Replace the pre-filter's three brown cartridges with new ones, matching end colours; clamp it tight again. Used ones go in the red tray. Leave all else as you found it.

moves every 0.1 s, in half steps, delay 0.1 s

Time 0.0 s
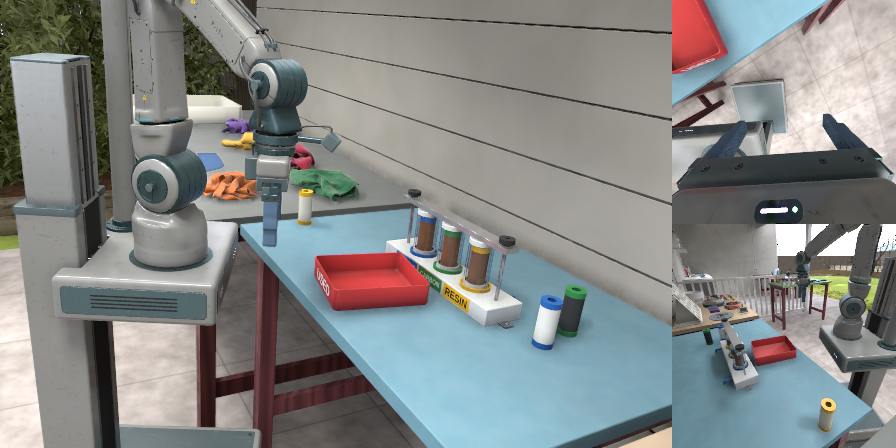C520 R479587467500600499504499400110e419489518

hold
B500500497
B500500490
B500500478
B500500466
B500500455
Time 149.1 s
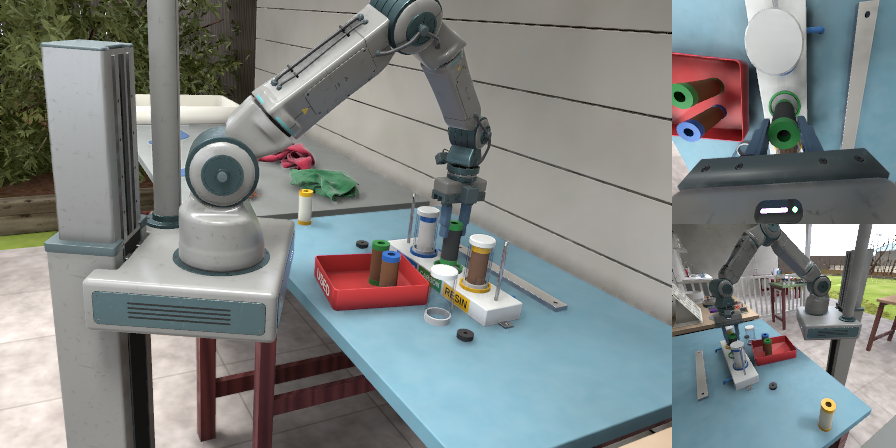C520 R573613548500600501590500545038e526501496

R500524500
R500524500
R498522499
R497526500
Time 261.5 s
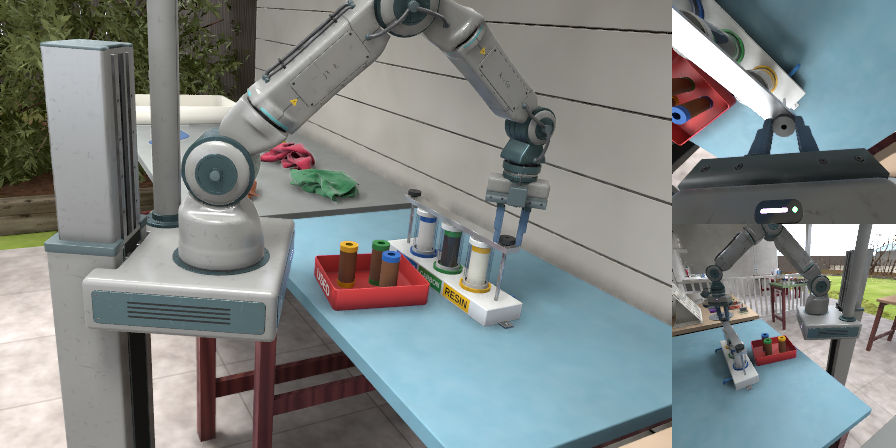C520 R591601511500600501593500464031e522495483

R500502500499620502500
R500502500499620502500
R500502500499620502500
R500502500499620502500
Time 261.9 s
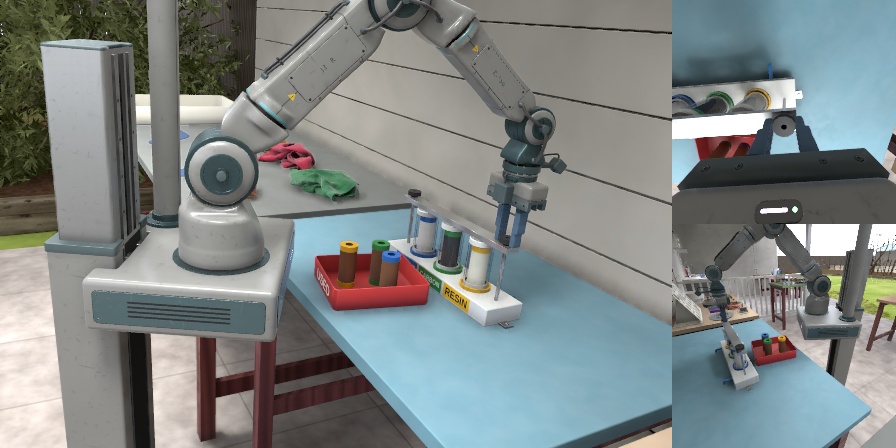C520 R591601511501600501536500407031e520494491

R500502500499620502500
R500502500499620502500
R500502500499620502500
R500502500499622502500
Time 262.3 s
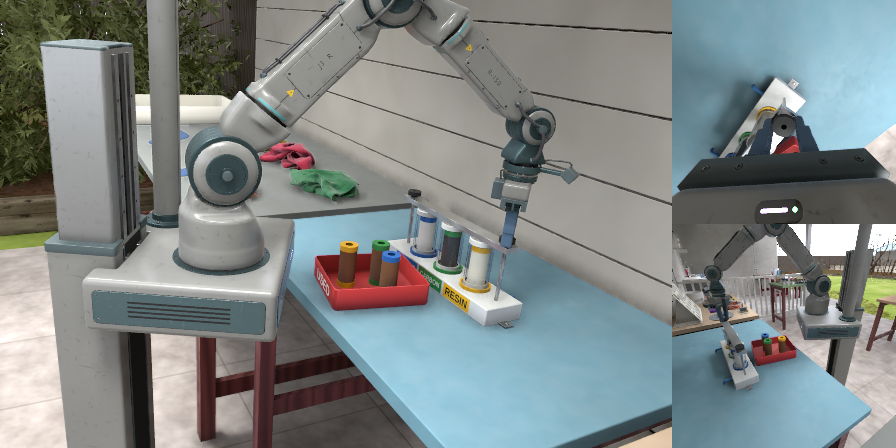C520 R591601511500600501454501411031e519494498

R500502500499622502500
R500502500499620502500
R500502500499620502500
R500502500498620503500
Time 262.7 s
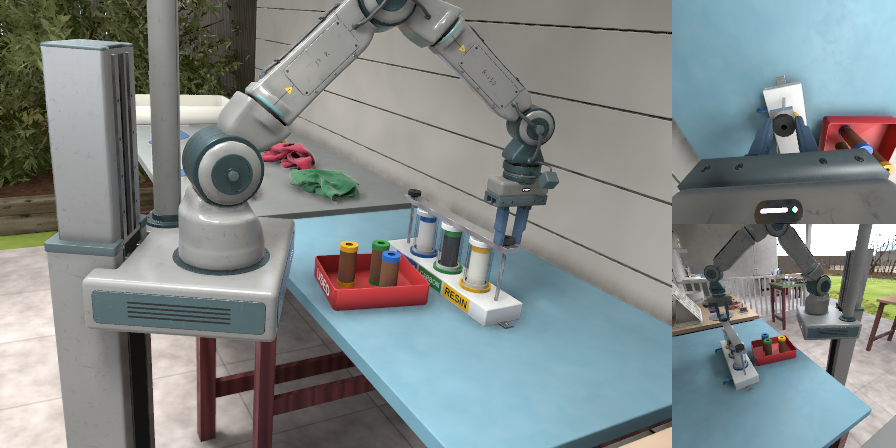C520 R591601511500600501403501475031e517495505

R500502500498620503500
R500502500499620502500
R500502500499620502500
R500502500499620502500
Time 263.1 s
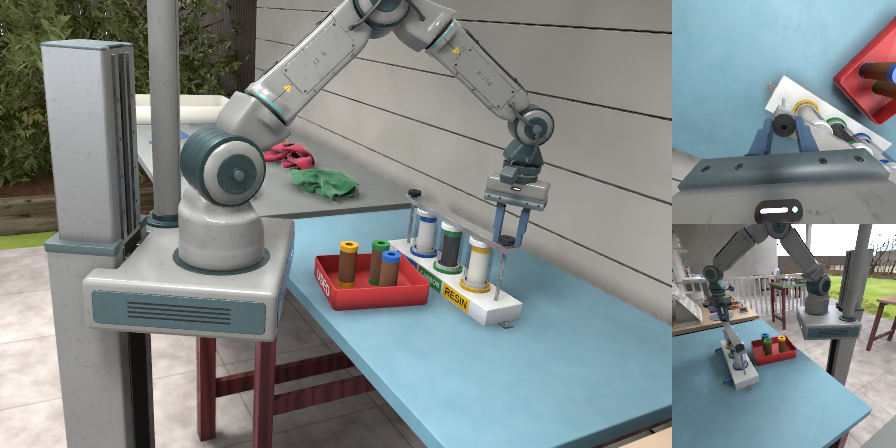C520 R591601511500600500416500555031e516497513

R500502500499612502500
R500502500499574502500
R500502500500532500511
hold
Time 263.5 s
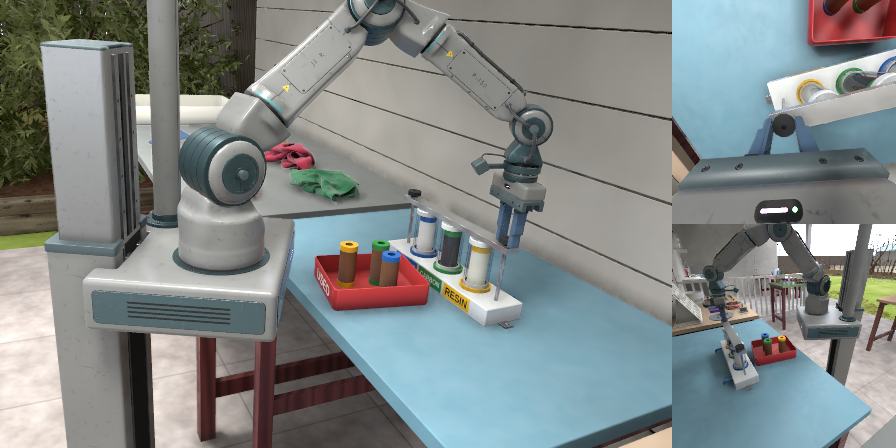C520 R591601511500600501474499596031e515500519

hold
hold
hold
hold
R501498498500452500500
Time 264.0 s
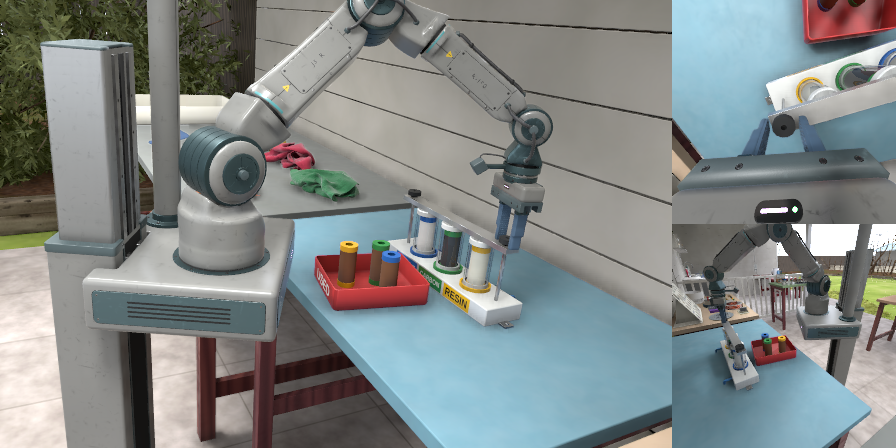C520 R591602512500600501476499597042e515500519

R500500500500406500500
R500498497500382500500
R498500499501380498500
R500500500501380498500
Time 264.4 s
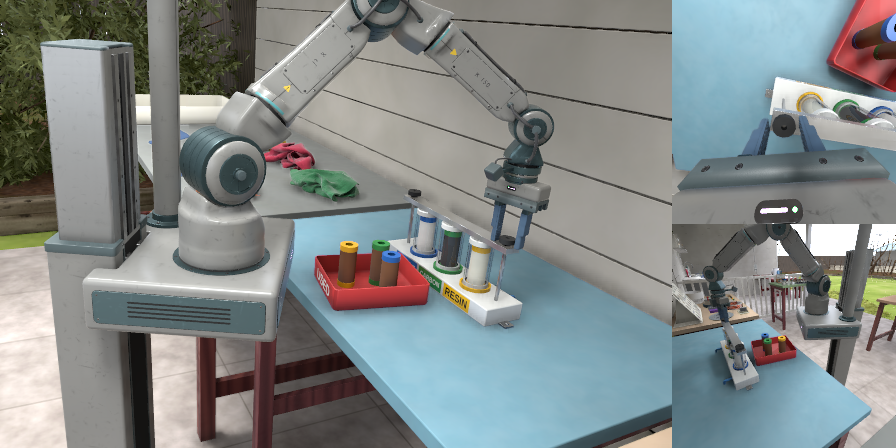C520 R591601511500600500425500566042e515498515

R500500500501380498500
R500500500500380500500
R500498500502380501500
R500500500502380501500
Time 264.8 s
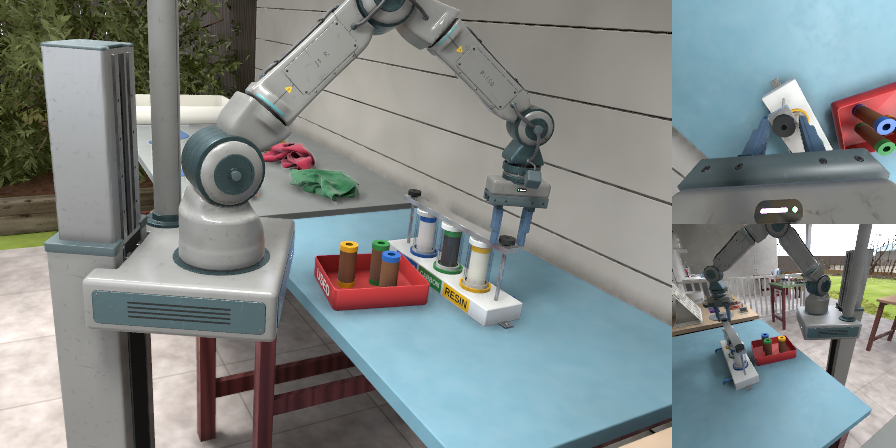C520 R591601511500600500403500477042e517495505

R500500500503380500500
R498500499501380498500
R498498499501380498500
R500500500500380500500
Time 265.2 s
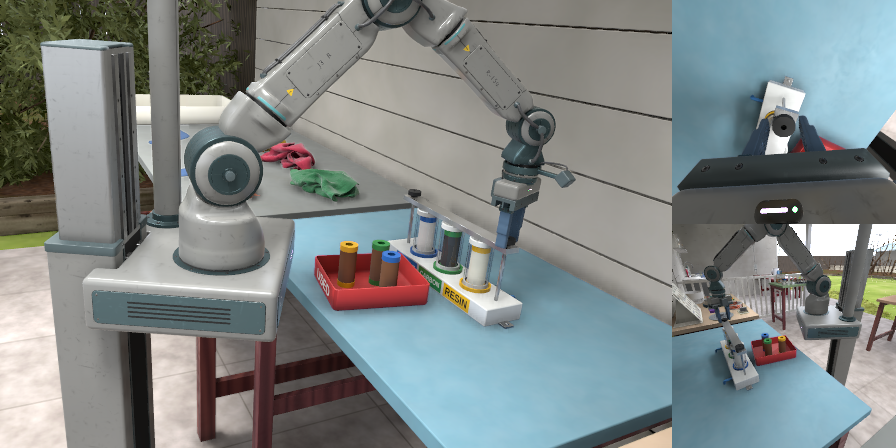C520 R591601511500600500452500412042e519494498

R500500500500380500500
R500500500500380500500
R500500500502380501500
R500500500502380501500
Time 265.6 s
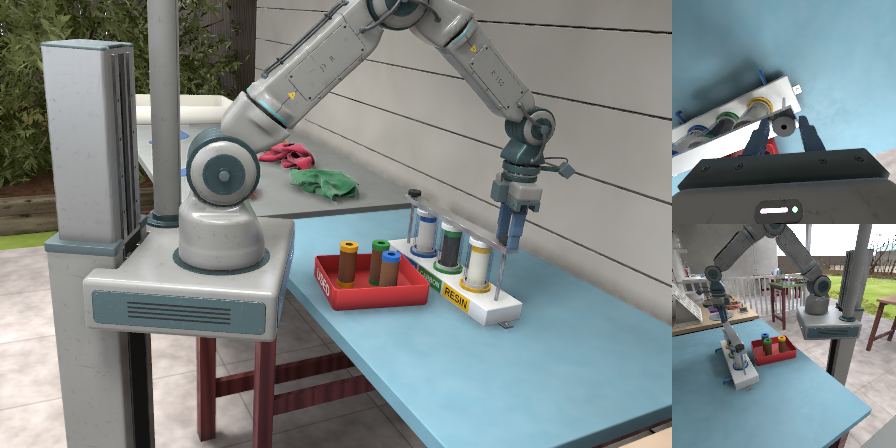C520 R591601511500600500523500403042e520494493

R500500500503380500500
R498500499501380498500
R498500499501380498500
R500500500500380500500
